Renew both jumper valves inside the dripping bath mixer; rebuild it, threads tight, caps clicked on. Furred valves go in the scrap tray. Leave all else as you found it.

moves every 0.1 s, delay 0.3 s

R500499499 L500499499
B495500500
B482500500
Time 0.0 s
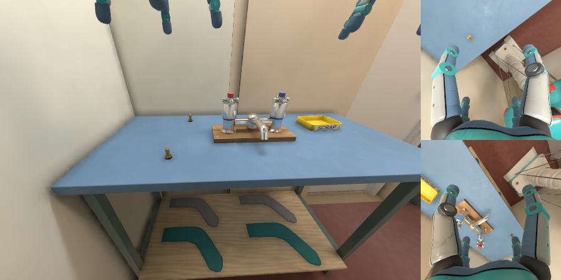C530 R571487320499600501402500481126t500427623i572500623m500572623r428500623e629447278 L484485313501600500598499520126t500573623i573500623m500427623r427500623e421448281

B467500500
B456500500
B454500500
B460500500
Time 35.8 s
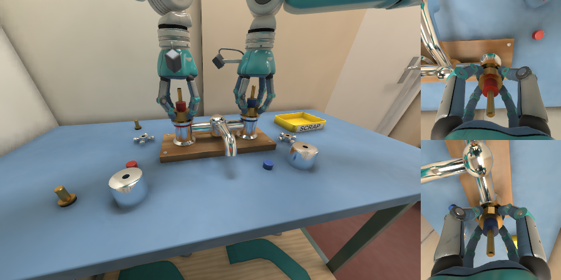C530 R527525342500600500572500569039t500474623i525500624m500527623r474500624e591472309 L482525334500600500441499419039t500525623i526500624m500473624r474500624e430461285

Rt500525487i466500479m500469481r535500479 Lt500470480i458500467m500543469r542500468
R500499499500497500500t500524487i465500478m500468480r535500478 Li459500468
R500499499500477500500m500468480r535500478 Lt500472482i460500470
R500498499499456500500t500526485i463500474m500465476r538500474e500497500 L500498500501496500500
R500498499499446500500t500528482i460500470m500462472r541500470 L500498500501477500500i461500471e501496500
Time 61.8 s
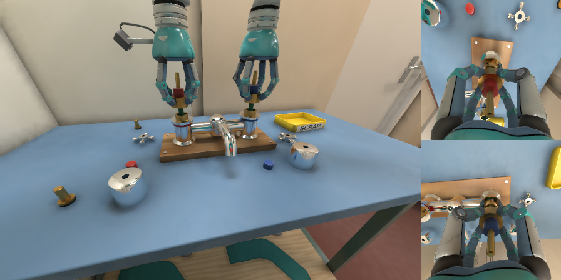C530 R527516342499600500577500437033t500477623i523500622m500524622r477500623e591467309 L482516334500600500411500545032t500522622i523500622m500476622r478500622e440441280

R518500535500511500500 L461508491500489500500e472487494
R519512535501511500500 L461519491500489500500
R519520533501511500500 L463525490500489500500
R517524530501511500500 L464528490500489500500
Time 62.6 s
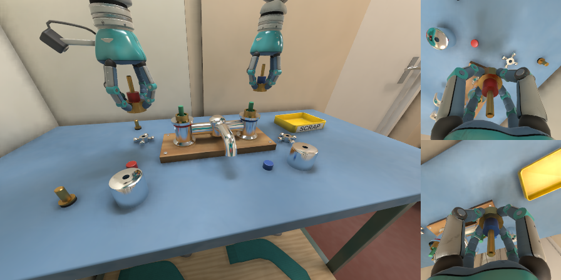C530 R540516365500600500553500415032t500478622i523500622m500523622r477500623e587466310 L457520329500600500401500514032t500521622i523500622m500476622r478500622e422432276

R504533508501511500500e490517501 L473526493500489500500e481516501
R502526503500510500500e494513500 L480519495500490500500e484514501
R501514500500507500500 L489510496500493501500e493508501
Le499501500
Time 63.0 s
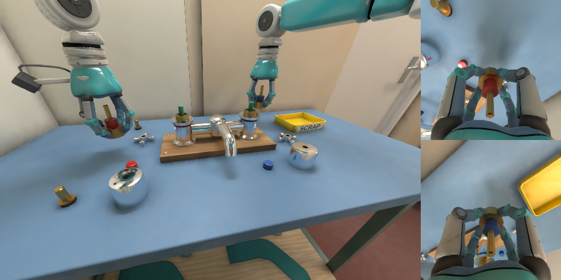C530 R544533372500600500538500407032t500478622i523500622m500523622r477500623e582474311 L443534326500600500400500497032t500522622i523500622m500476622r478500622e414436276

L501497498500500500500
hold
hold
hold
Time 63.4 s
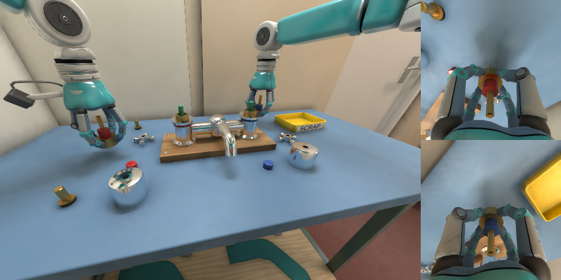C530 R544538373500600500530500405032t500478622i523500622m500523622r477500623e580477311 L438538325500600500401500489032t500521622i523500622m500476622r478500622e410440276

Li461500471m501540472
R500503499 L500503499
R500512499 L500512499
R500517499 L500517499
R501516499 L500516499
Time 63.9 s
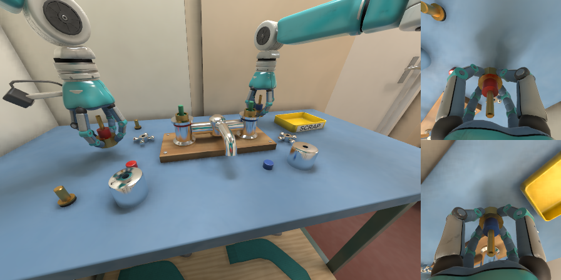C530 R544538373500600500530500405032t500478622i523500622m500523622r477500623e580477311 L439538325500600500401500489032t500521622i523500622m500476622r478500622e410440276

R500511499 L500511499
R500506499 L500507499
R500502499
hold
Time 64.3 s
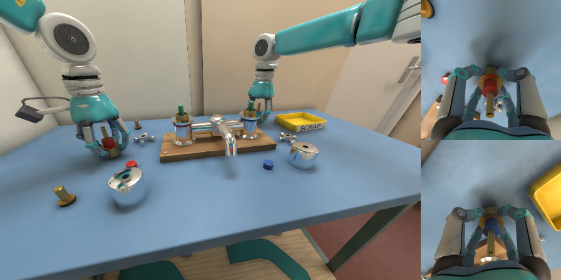C530 R544546373500600499530499405032t500478622i523500622m500523622r477500623e579481311 L438545325500600500401500489032t500521622i523500622m500476622r478500622e411444278

hold
hold
Rt500516493i477500489m499477489r524500488 Lt500485493i477500489m500523489r522500489
R500497499t500501500i499500500m500499500r501500500 Lt500501500i499500500m500501500r501500500
Rt500499500i501500500m500501500r499500500 Lt500501500i501500500m500499500r499500500
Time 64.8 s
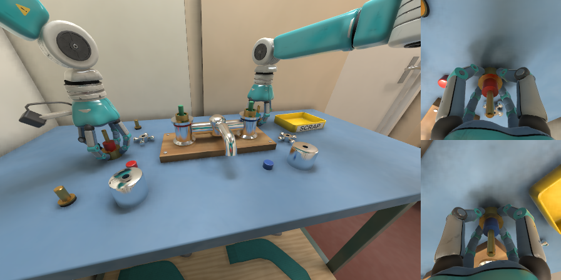C530 R544547373500600500530500405032t500478622i523500622m500523622r477500623e578482311 L438547325500600500401500489032t500521622i523500622m500476622r478500622e411445279

R500496499t500498500i502500500m500502500r498500500 L500498499t500502500i502500500m500498500r498500500
R500492499t500497499i503500499m500503499r497500499 L500493499t500503500i503500500m500497500r497500500
R500484499t500494500i506500500m500506500r494500500 L500485499t500506500i505500500m500495500r494500500
R501472499t500494500m500506500r493500500 L500472499t500507500i506500500m500495500r493500500
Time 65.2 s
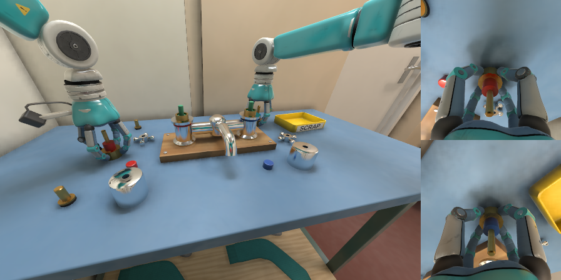C530 R544547373500600500530500405037t500475623i526500623m500526623r475500623e578482311 L438547325500600500401500489037t500524623i526500623m500474623r476500623e411445279

R501462499m500504500r495500500 L500462499i504500500
R500455498m500502500 L500455499m500498500
R498453495t500499500 L501456495
R492459484e512477498 L501470480
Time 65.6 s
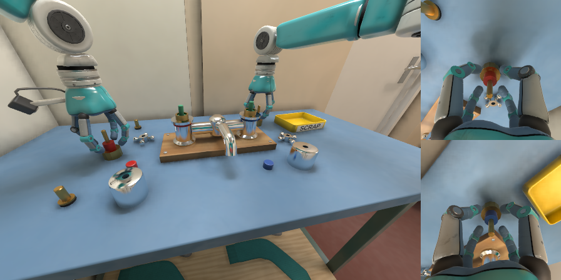C530 R544539373500600500530500405048t500470623i530500623m500531623r469500623e580479311 L438538325500600500401500489047t500530623i531500623m500469623r470500623e410441277

R485467471 L501487464
R481476463 L502500456
R479482459 L502509455
R479487459 L502514456
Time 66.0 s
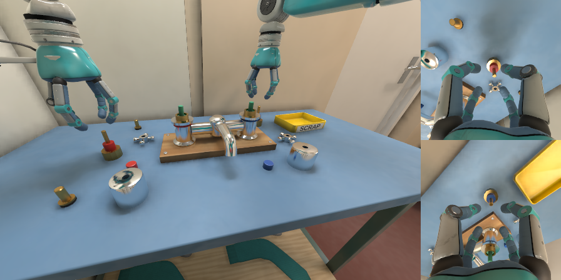C530 R542521369500600500530500405050t500468623i532500623m500532623r468500623e584470311 L439525319500600500401500489050t500532623i532500623m500468623r468500623e407431271

R479489459 L502515457
R481492463 L502514462
R486494471 L501511470
R492497484 L501506484
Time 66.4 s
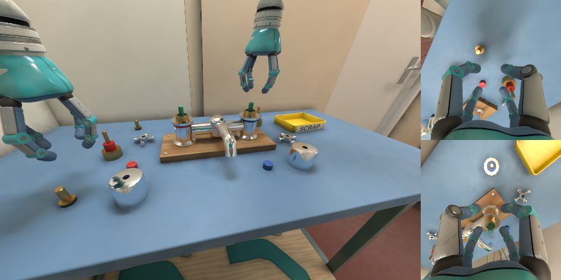C530 R533514352500600500530500405050t500468623i532500623m500532623r468500623e590466309 L439529301500600500401500489050t500532623i532500623m500468623r468500623e406423265

hold
L500499499
hold
hold
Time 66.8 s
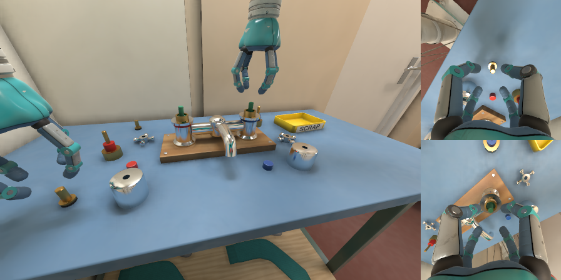C530 R527513342500600500530500405050t500468623i532500623m500532623r468500623e591465309 L440534291500600500401500489050t500532623i532500623m500468623r468500623e410420265

hold
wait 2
R501506499t500504500i496500500m500496500r504500500 L499507501t500497500i496500500m500504500r503500500
R501514499t500512500i488500500m500489500r511500500 L498515502t500489500i489500500m500512500r511500500
R500518500m500489500r511500500e501507500 L498518502i489500500
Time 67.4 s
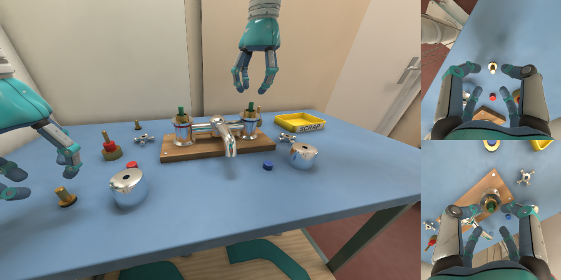C530 R527513342500600500530500405050t500468623i532500623m500532623r468500623e591465309 L440534291500600500401500489050t500532623i532500623m500468623r468500623e410420265

R500517500t500503499i495500499m500496499r504500499e500505500 L499516501t500491500i493500500m500507500r511500500
R500512499t500512495i481500492m500481492r519500492 L500512499t500493498i488500496m500512496r511500497
R500507498t500502499i496500499m500497499r503500499 L501507499t500499500i497500500m500503500r502500500
Rt500513495i482500492m500483493r517500493 Lt500494498i489500496m500511496r510500496
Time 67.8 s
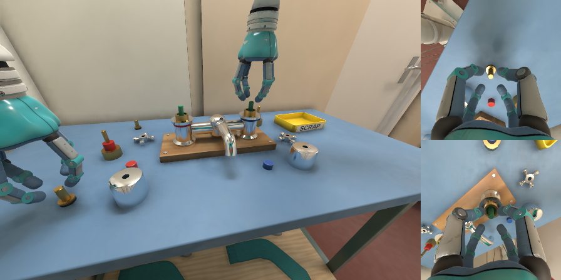C530 R527519342500600500530500405032t500478623i522500623m500523623r477500623e591467309 L439540292500600500401500489032t500522623i523500623m500477623r476500623e411423268

R500500499t500497503i506500504m500505504r495500504 Lt500485492i479500488m500521488r521500488
Rt500504499i493500498m500493498r507500498 Lt500498500i497500499m500504499r504500499
Rt500510494i484500490m500484491r517500490 Lt500505503i508500504m500492504r492500504
Rt500496502i506500503m500505503r495500503 Lt500508505i511500506m500488506r489500506
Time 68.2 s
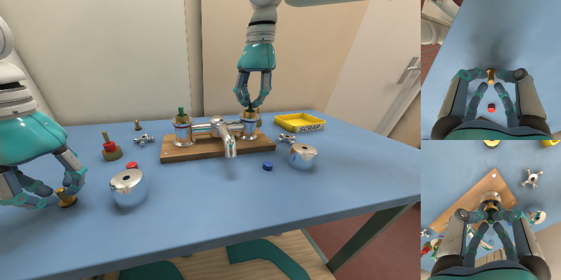C530 R527523342500600500530500405013t500486620i511500619m500512619r487500619e591469309 L439544292500600500401500489018t500517621i515500621m500485621r485500621e414426271

Ri510500504m500510505r491500504 Lt500505503i509500504
Rt500491505i512500505m500512505r489500505 Li503500501m500496501r497500501
Rt500498502i503500502m500503502r497500502 Lt500497500i498500500m500502500r503500500
Rt500505500i496500500m500496500r504500500 L500499499t500493499i494500499m500506499r507500499
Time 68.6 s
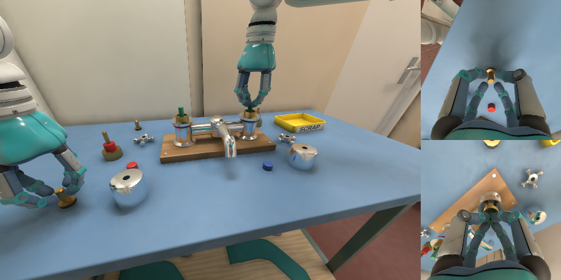C530 R527523342500600500530500405012t500486620i512500621m500512620r487500621e591469309 L439544292500600500401500489023t500519623i518500623m500482623r481500623e414426271

R500499499t500507499i494500499 L500500499
Rt500506499i494500499m500494499r506500499 Lt500494500i494500500m500506500r506500500
Rt500505500i494500500m500494500r505500500 Lt500495500i495500500m500505500r506500500
R500499499t500504500m500495500r505500500 Lt500495500i495500500m500505500r505500500
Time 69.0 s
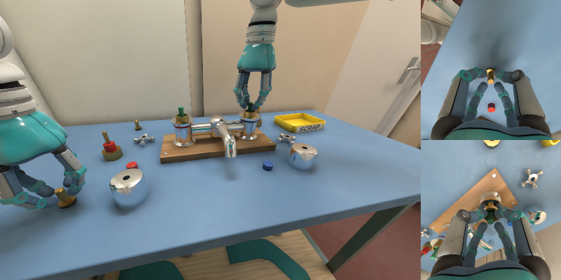C530 R527523342500600500530500405020t500484623i517500624m500517624r483500624e591469309 L439544292500600500401500489019t500515623i517500623m500483623r483500624e414426271

Rt500504500i495500500m500495500r505500500 Lt500494500i494500500m500506500r506500500
Rt500499500m500499500r506500500 Lt500500499i495500500m500501500r502500500
Rt500509495i487500492m500486492r513500493 Lt500491494i488500493m500513492r514500492
R500492499t500520486i472500478m500471478r527500479 L500494500t500480485i473500479m500529478r529500478
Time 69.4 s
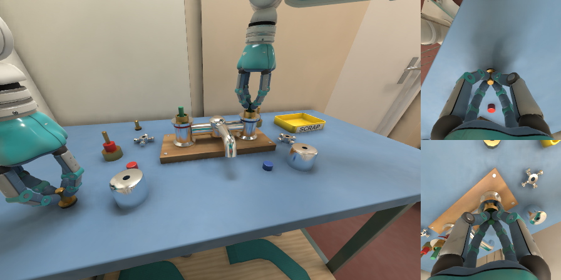C530 R527523342500600500530500405010t500489623i512500624m500512624r488500624e591469309 L439544292500600500401500489009t500510624i512500623m500487624r488500624e414426271

R501483500t500529477i462500463m500462463r537500463 L500486500t500471477i463500463m500539463r539500462
R505472502500505500500t500528477i462500463m500462463r537500462 L503474500500501500500t500472477i463500463m500539462r539500461
R510467504500511500500i463500464r537500464 L508465501500503500500
R522475511501514500500t500527478m500463464 L520463505500503500500i465500465
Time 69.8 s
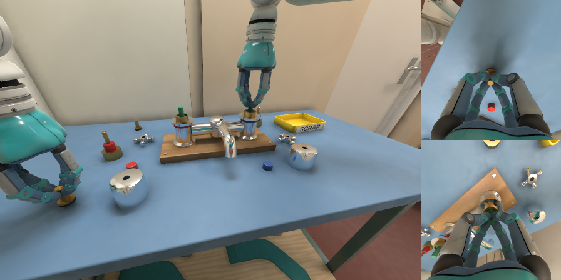C530 R527521342500600500530500405006t500491622i509500623m500510623r490500623e591469309 L439543292500600500401500489006t500508622i509500623m500489623r490500623e413426270

R534490519500515500500 L533466508500503500500t500476482i468500471m500536468r535500467
R541503523500515500500 L544475511500504500500t500481487i473500479m500531476r530500475
R542511523500515500500 L549486513500504500500
R541515522500515500500 L551497513500504500500
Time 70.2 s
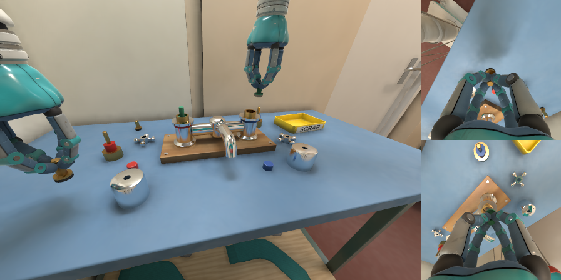C529 R534511346500600500515500401005t500491622i509500622m500510622r491500622e594464308 L445529294500600500400500493005t500507622i509500622m500489623r490500623e411419265

R540517522500515500500 L551506513500504500500
R539519522501515500500e511505496 L549515512500504500500
R539520522501514499500 L546522511501504500500
R538519521501514499500 L536528508501503499500
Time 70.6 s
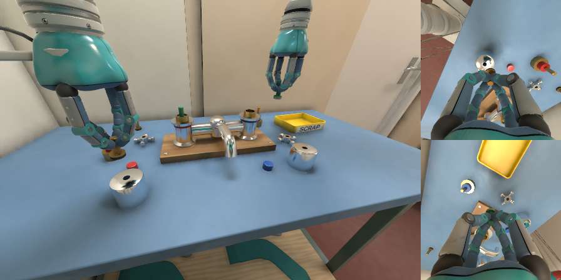C530 R552516356500600500492500400005t500491622i509500622m500510622r491500622e602466305 L466525299500600500400500499005t500508622i509500622m500489623r490500623e423419268

R538520520500515500500 L524530506500503499500t500479485i470500476m499533472r533500472
R533519518500515500500 L513528503500504500500t500477483i469499473m499535469r534500469
R526516515501515500500 L505522500501504500500t500481487i473499479m499531475r531499475
R516509508501510500500 L501514499i473499479m499531476r531499475
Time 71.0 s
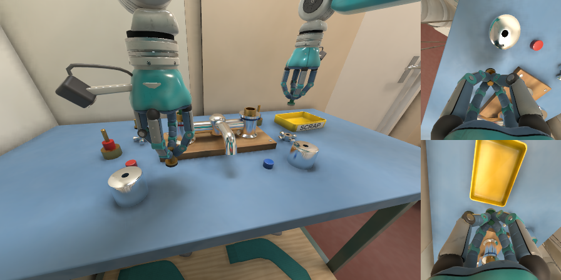C530 R569524365500600500471500404005t500491622i509500622m500510622r491500622e605468303 L484534303500600500400500504005t500508622i509500622m500489623r490500623e438429275

L500507498500501499500i473499479m499531476r531499475
R500498499500501499500 L500502499i473499479m499531475r531499475
Lt500479485i470499476m499533472r533499472
R500499500 Lt500476482i467499471m499536467r536499467
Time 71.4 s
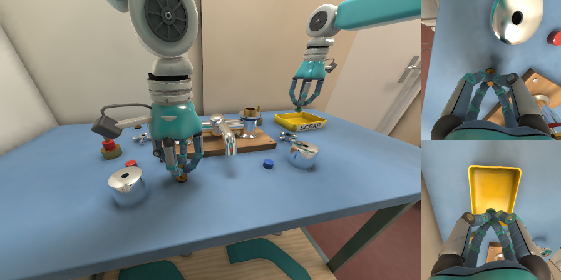C530 R579531371499600500454500411005t500491622i509500622m500510622r491500622e605472303 L486543304500600500400500508005t500508622i509500622m500489623r490500623e444437279

Lt500474479i465499466m499538462r538499461
Li464499466m499539462r538499461
Li464499466m499539462r538499461
Li465499466m499539462r538499462
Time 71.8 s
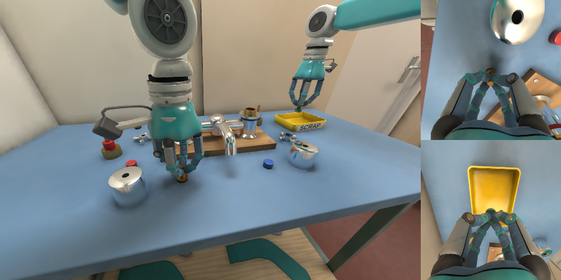C530 R579531371500600500454500411005t500491622i509500622m500510622r491500622e604472304 L486543304500600500400500509005t500508622i509500622m500489623r491500623e443437279

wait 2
R498504497
R495512494
R495517494
R497518496
R498516498
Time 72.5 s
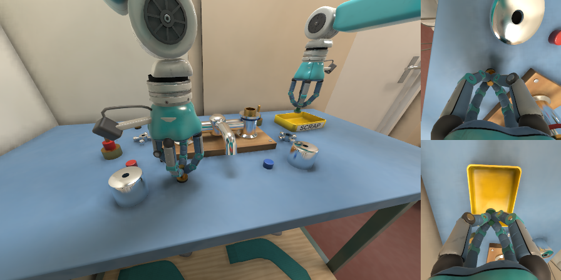C530 R578532370500600500454500411005t500491622i509500622m500510622r491500622e604473304 L486543304501600500400501509005t500508622i509500622m500489623r491500623e443437279

R499513498500500501500
R500508499
R500505499
Li465499466m499539462r538499461
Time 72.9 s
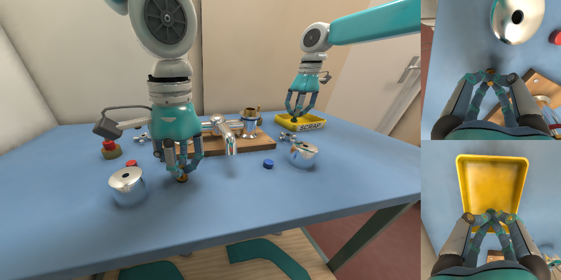C530 R576540369500600500454500411005t500491622i509500622m500510622r491500622e605477303 L486543304500600500400501509005t500508622i509500622m500489623r491500623e443437279

R501500500
hold
Lt499474480i465499466m499539462r538499461
Rt500524481i465500468m501465469r534500468 Lt500476483i467499471m499536467r536499466
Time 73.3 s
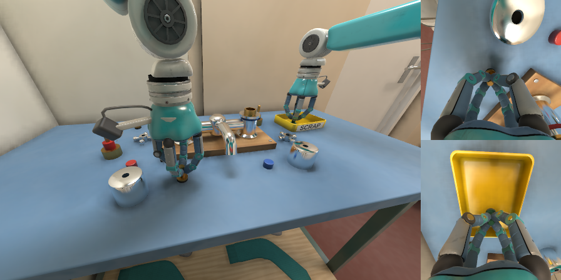C530 R576542369500600500454500411005t500491622i509500622m500510622r491500622e605478303 L486543304501600500400501509005t500508622i509500622m500489623r491500623e443437279

R500498499t500512493i482500488m500482489r518500488 Lt500489493i483499489m499520488r519499488
Rt500499500i500500501m500500501r500500501 Lt500501500i500500501m500500501r500500501
Rt500498500i502500500m500501500r499500500 L500500499t500502500i501500500m500498500r498500500
Rt500497500i503500500m500503500r498500500 Lt500502500i502500500m500497500r497500500
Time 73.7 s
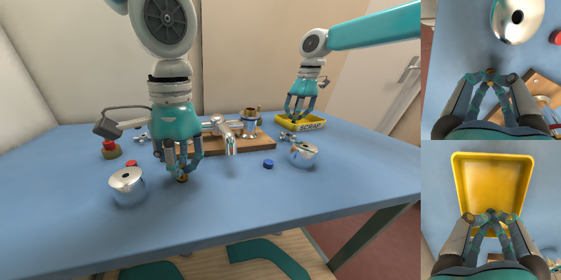C530 R577542369500600500454500411005t500491622i509500622m500510622r491500622e604478303 L486543304500600500400501509005t500508622i509500622m500489623r491500623e443437279

R500494500t500497499i503500499m500503499r497500499 L500496499t500503499i503500499m500497499r497500499
R500488499t500490500i510500499m500510499r490500499 L500488499t500510500i510500499m500491499r490500499
R497477496500502500500t500489501i512500500m500512500r487500500e503486499 L497476500t500519501i519500500m500483500r482500500
R493468493500504500500t500490501 L493467502t500525501i525500501m500476500r475500500
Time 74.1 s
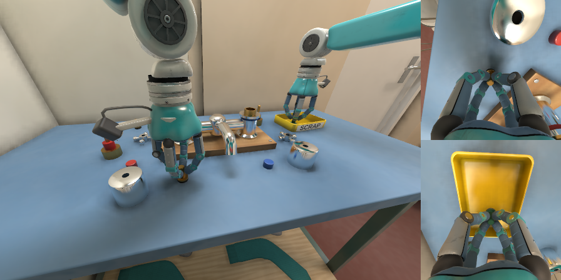C530 R576542369500600500454500411011t500488622i512500623m500512623r488500623e605478303 L486543304500600500400500509011t500511623i512500623m500486623r488500623e443437279

R482466486500506500500r494500501 L483466507t500525501i526500501m500475501r474500501
R471472477500507500500 L472472512t500517500m500482500
R463476472500507500500r499500500 L465478515r489500500
R461479470500506500500 L462483516
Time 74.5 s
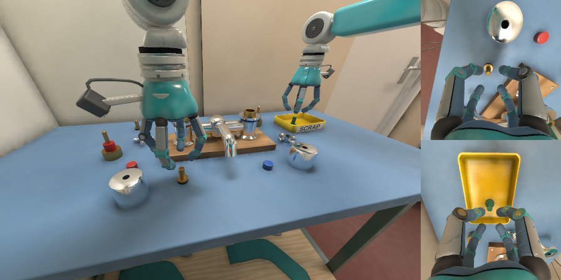C530 R574533367500600500450500413033t500477623i523500623m500523623r477500623e606474303 L484534305500600500400500509049t500532623i530500623m500469623r470500623e440432277

R460482469500506500500 L461486517500500501500
R459484468500507500500e491491505 L460489517
R459485468500507500500e489490506 L459492517
R459487468499507500500 L459494517
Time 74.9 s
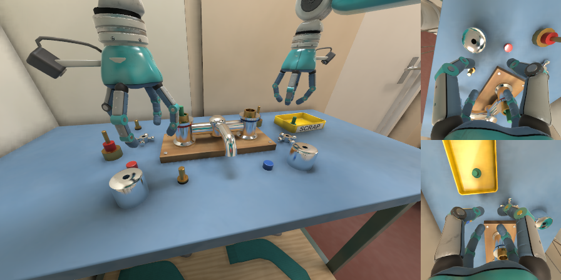C530 R558523356500600501442500419036t500475623i524500623m500525623r475500623e607469302 L469525312501600500400501509075t500544623i544500623m500456623r456500624e427428274

R459489468499506500500 L460498517
R459489469500506500500 L460502517
R459491468500507500500 L468510514
R458493467500507500500 L479517508
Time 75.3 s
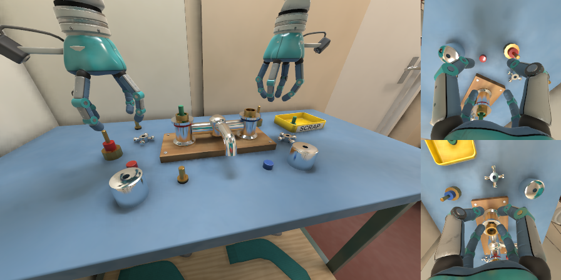C530 R540518342500600500434500425036t500475623i524500623m500525623r475500623e603466304 L451522320500600500400500509076t500545623i544500623m500455623r455500623e415429273

R459495467500506500500 L490514504
R459497468500506501500e468497507 L497505501
R459500468500507501500
R458503468500507500500
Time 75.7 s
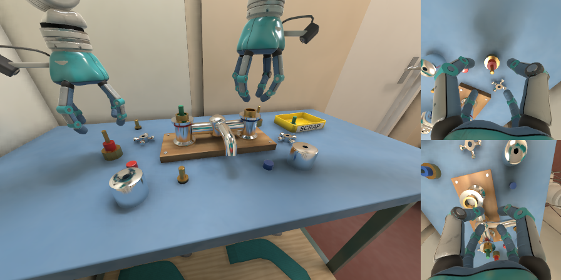C530 R522515329501600500427501432036t500475623i524500623m500525623r475500623e592465308 L439527325500600500400500509076t500545623i544500623m500455623r455500623e408434273

R459508468500507500500
R460512469500506500500
R465521472500506500500
R470530476500506501500
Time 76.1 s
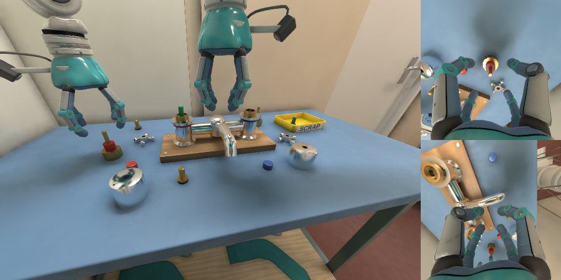C530 R503516316500600500421500439036t500475623i524500623m500525623r475500623e577465312 L439528325500600500400500509076t500545623i544500623m500455623r455500623e407436274

R479533483500507501500
R489530490500507500500
R496520495500504500500
R499507498
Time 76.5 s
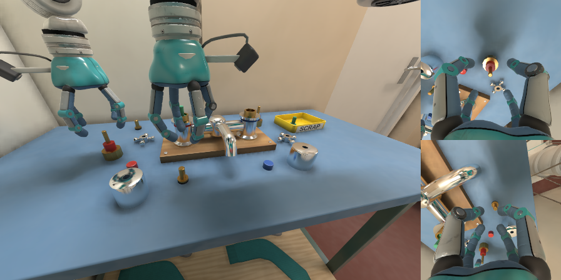C530 R489527305500600500415500447036t500475623i524500623m500525623r475500623e562470312 L439528325500600500400500509076t500545623i544500623m500455623r455500623e408436274

hold
hold
hold
hold
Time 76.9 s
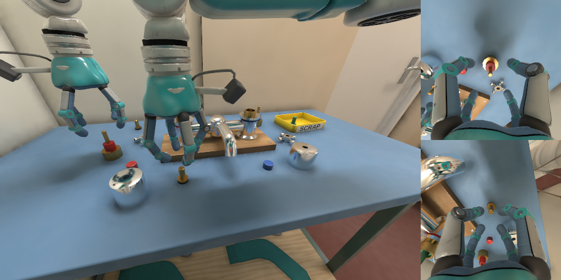C530 R487534303500600500413500451036t500475623i524500623m500525623r475500623e558476311 L439528325500600500400500509076t500545623i544500623m500455623r455500623e407436274

hold
R500506499t500505500i495500500m500495500r505500500
R499514499
R499518499t500505500e498507499
R499516499t500504499i495500498m500495498r506500498
R500511499t500510496i486500494m500486494r514500494
R501507499t500503499i496500499m500496499r504500499
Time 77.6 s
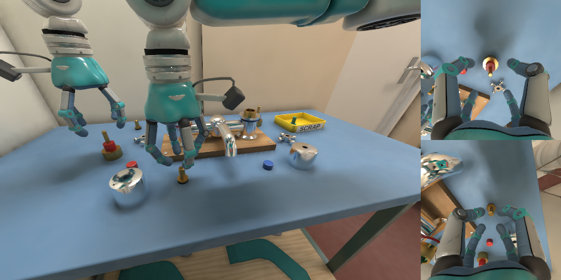C530 R487537303500600500413500451030t500479623i522500623m500522623r478500623e558478311 L439528325500600500400500509076t500545623i544500623m500455623r455500623e407436274

R500503499t500498501i503500502m500502502r497500502
Rm500507503
Ri505500502m500505502
hold
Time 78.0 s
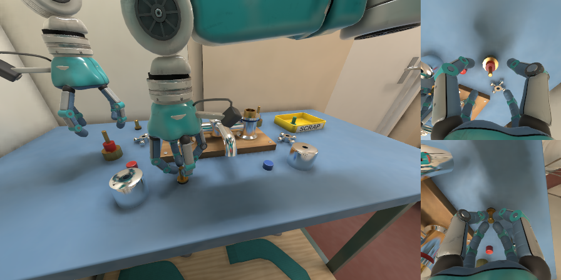C530 R487543303500600500413500451013t500486621i512500620m500513620r488500620e557480311 L439528325500600500400500509076t500545623i544500623m500455623r455500623e407436274

Rt500504500i496500500m500497500r504500500
R501499499m500496500r505500500
Rt500505500i495500500m500495500r505500500
R500500499t500504500i495500500m500495500r506500500
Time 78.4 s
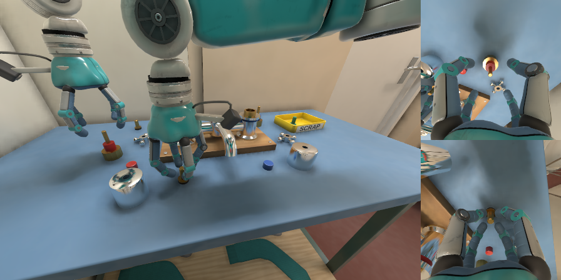C530 R486543303500600500413500451024t500481623i519500623m500519623r481500623e557480310 L439528325500600500400500509076t500545623i544500623m500455623r455500623e407436274

Rt500504500i495500500m500495500r506500500
Rt500504500i495500500m500495500r506500500
Rt500505500i495500500m500495500r506500499
Rt500501499i498500499m500498499r503500498
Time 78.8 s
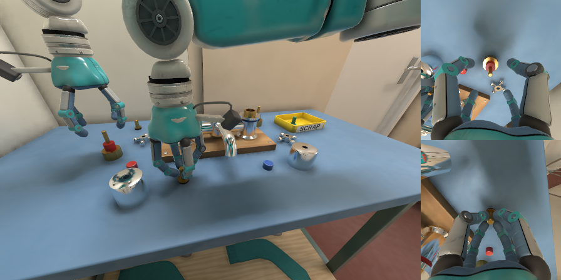C530 R486544303500600500413500451013t500487623i514500623m500514623r487500624e557480311 L439528325500600500400500509076t500545623i544500623m500455623r455500623e407436274

R500497499t500512493i482500489m500482489r519500488
R501491499t500522483i468500473m500469474r533500473
R501482500t500528477i461500462m500462463r539500462
R503471503i462500463m500463464
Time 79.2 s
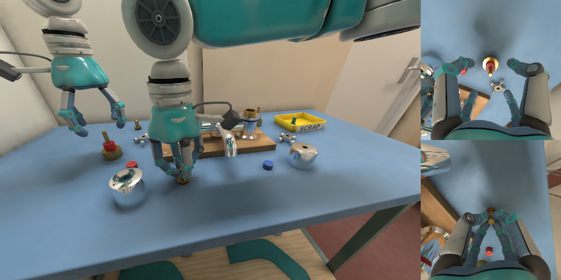C530 R486544303500600500413500451009t500489623i512500624m500512624r489500624e557480310 L439528325500600500400500509076t500545623i544500623m500455623r455500623e407436274

R507463506t500526479
R513459512t500525480r536500464
R519460518
R525463523500501500500
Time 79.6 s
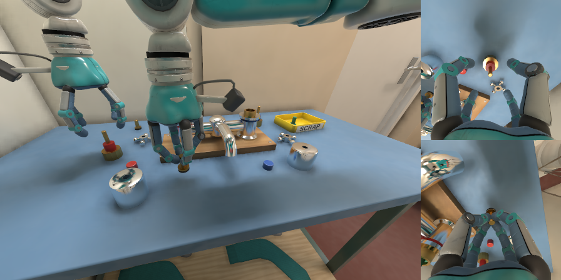C530 R487535304500600500413500451005t500492621i510500622m500510622r492500622e558477311 L439528325500600500400500509076t500545623i544500623m500455623r455500623e408436274

R528467526
R530471528
R531475530
R533480532
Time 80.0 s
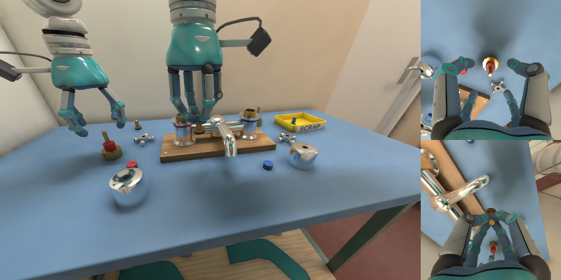C530 R496519313500600500412500452005t500492621i510500622m500510622r492500622e567468312 L439528325500600500400500509076t500545623i544500623m500455623r455500623e407436274

R534484533
R535490533
R534497533e523498495
R531507529e518501496
